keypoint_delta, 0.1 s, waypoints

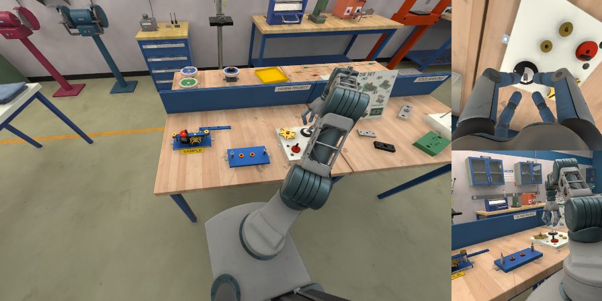R 481 588 626, -1 100 0, -97 -1 26, 38, tips 0 -29 157, 29 0 157, 0 29 157, -28 0 157. Base. Camera 683, 0 80 60, 100 0 0

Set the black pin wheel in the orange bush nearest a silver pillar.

R503499502500500500500500500t500500500i500500500m500501500r500500500 B500500500
